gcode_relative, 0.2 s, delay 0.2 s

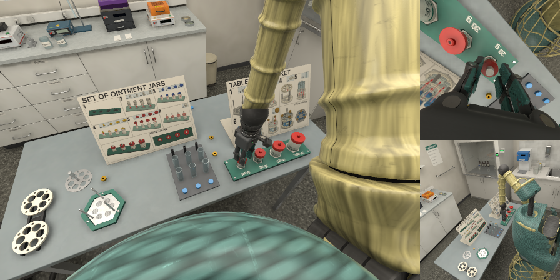R 480 -296 966, -1 2 -100, -44 90 2, 34. Base. Head -20 51. Camera 122 -26 1602, 59 -21 -78, -34 -94 0

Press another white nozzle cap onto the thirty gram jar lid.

G91 G1 X2.8 Y0.8 Z13.7 A0.0 B0.0 C1.0 S34.1
